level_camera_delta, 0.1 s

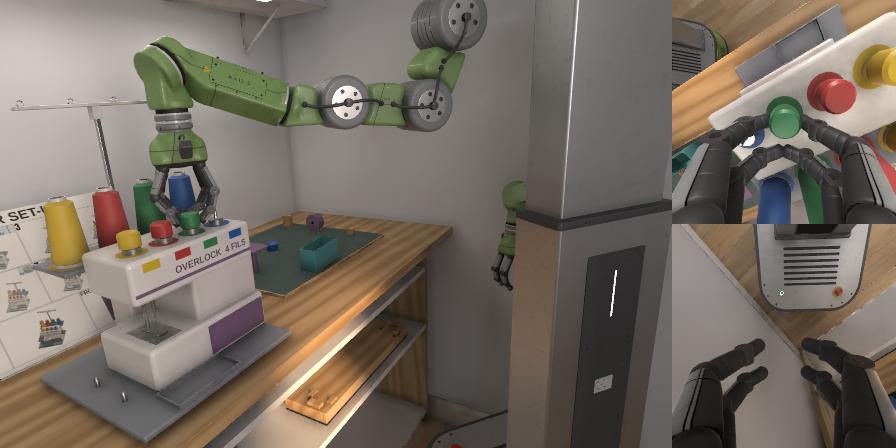R 481 549 1189, 0 100 0, -95 0 -32, 40, tips 18 -28 146, 18 28 147, -18 28 147, -18 -28 147. L -277 184 763, -1 100 -1, -89 -1 -45, 26, tips 19 22 146, 18 -21 146, -18 -6 141, -18 5 141. Base. Camera 1236, -2 27 96, 100 7 0

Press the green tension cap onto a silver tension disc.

R499500500500500500501i500500500m500500500r500500500 L501510501501500499485t500479491i501528488m500512494r500488494 B500500500
